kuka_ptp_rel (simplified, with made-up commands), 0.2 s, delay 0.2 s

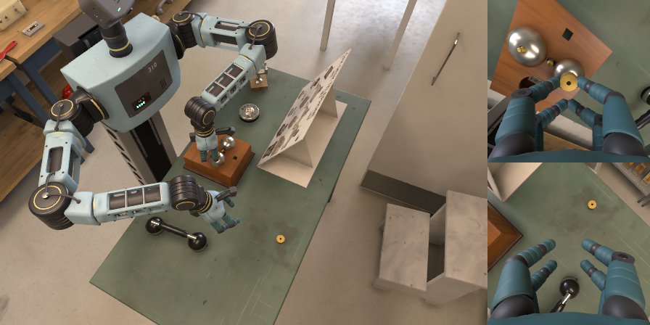R joints 94 49 -93 98 -85 65 -97, 547 -136 1004, 24 35 -91, 83 -56 0, 36, tips 19 -26 131, 19 26 131, -19 26 131, -19 -27 131. L joints 98 21 -97 114 -85 83 48, 351 1 976, 0 -1 -100, 71 -70 0, 18, tips 19 17 131, 19 -17 131, -19 -7 127, -19 4 127. Torso joints 710. Base. Camera 877 -399 1953, -36 39 -85, 78 62 -5

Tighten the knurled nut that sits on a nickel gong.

R: GRIP(36.3)
L: PTP_REL {A1 -0.71, A2 1.71, A3 0.54, A4 0.95, A5 -0.47, A6 0.74, A7 -25.58}
L: GRIP(3.1)
